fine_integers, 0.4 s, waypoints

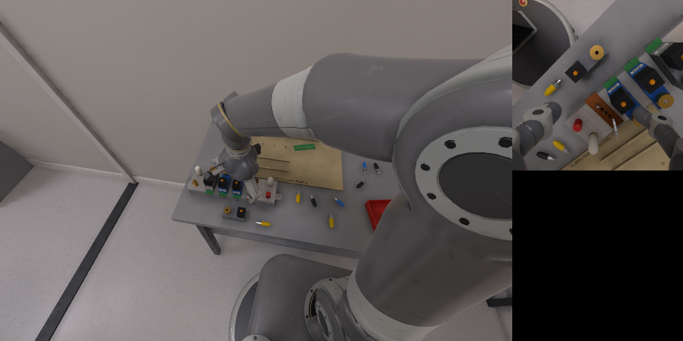R 335 301 143, 0 0 -100, 66 75 0, 89, tips 0 -57 176, 30 124 157, 0 55 178, -30 120 161. Camera 10 174 731, 55 14 -83, 24 -97 0
33472,30086,14322,-11172,-29356,-28,8896,0,-5713,17571,3034,12437,15717,0,5513,17803,-3034,12047,16070

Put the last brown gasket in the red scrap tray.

37275,28700,14010,-18899,-25090,72,8969,0,-5736,17572,3034,12429,15728,0,5611,17800,-3034,12546,15605
